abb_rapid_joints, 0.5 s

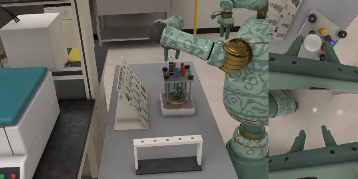R joints 106 75 -94 117 -123 117 -59, 389 -365 341, 0 0 -100, 88 -48 0, 44. L joints 112 25 -106 102 122 -86 73, 473 70 327, 15 -7 -99, -45 -89 0, 56. Torso joints 399. Base. Camera -416 1252 982, 62 -61 -50, -72 -69 -6
T_ROB_R: MoveAbsJ [105.8,74.8,-93.6,116.6,-123.4,117.1,-58.5], vmax, fine, tool0;
T_ROB_R: g_MoveTo 44.2;
T_ROB_L: MoveAbsJ [111.7,25.1,-105.7,101.5,121.6,-86.3,73.0], vmax, fine, tool0;
T_ROB_L: g_MoveTo 56.2;
Set_torso [399.3];
Set_base [0.0,0.0,0.0];

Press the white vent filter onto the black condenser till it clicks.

T_ROB_R: MoveAbsJ [105.8,74.7,-93.6,116.6,-123.5,117.1,-58.5], vmax, fine, tool0;
T_ROB_L: MoveAbsJ [116.7,35.4,-102.6,105.9,132.1,-95.0,60.1], vmax, fine, tool0;
Set_base [0.0,0.2,0.0];
